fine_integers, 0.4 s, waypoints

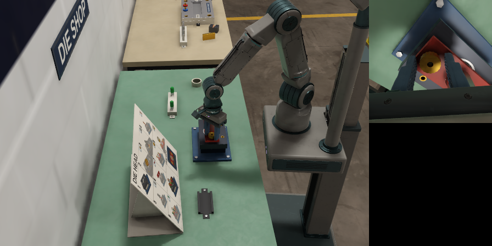R 400 151 108, 0 0 -100, 78 -62 0, 40. Base. Camera 365 1414 1155, 9 -78 -62, -100 -9 -3
39968,15067,10841,28278,13682,25,3994,0,0,0

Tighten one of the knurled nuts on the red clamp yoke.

39956,15109,10835,27471,15245,32,3981,0,3,-2
